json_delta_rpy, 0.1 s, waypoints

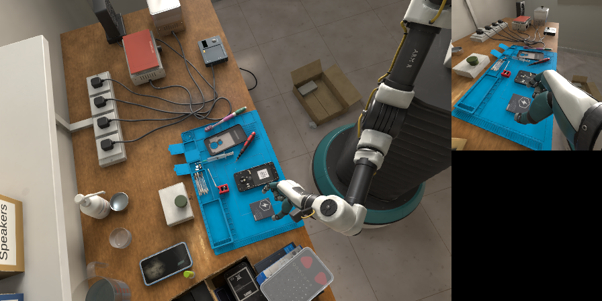R 542 -347 75, 40 -40 -83, -71 -70 0, 47, tips 15 4 125, 15 89 126, 6 43 75, -10 40 66, -22 39 59. Camera 760 -298 991, -31 -25 -92, -46 88 -8

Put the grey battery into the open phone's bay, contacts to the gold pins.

{"arm": {"position": {"x": 3.8, "y": -8.7, "z": -30.8}, "rotation": {"roll": 0.0, "pitch": 0.2, "yaw": 0.3}, "thumb": {"thumb_x": 0.0, "thumb_y": 0.3, "thumb_z": -0.4}, "index": {"index_x": 0.0, "index_y": 0.1, "index_z": 0.0}, "middle": {"middle_x": 0.0, "middle_y": -0.3, "middle_z": 0.0}, "ring": {"ring_x": -0.3, "ring_y": 0.2, "ring_z": 0.2}, "little": {"little_x": 0.0, "little_y": 0.2, "little_z": 0.7}}}
